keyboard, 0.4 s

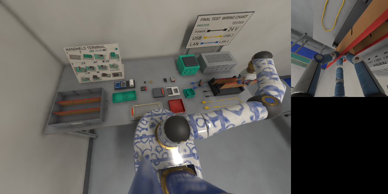R 725 612 441, 42 90 5, -11 -1 99, 0, tips 0 -9 146, 5 4 146, -5 4 146. Base. Head -7 63. Camera 786, 0 89 45, 100 0 0

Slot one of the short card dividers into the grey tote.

> r23 z32
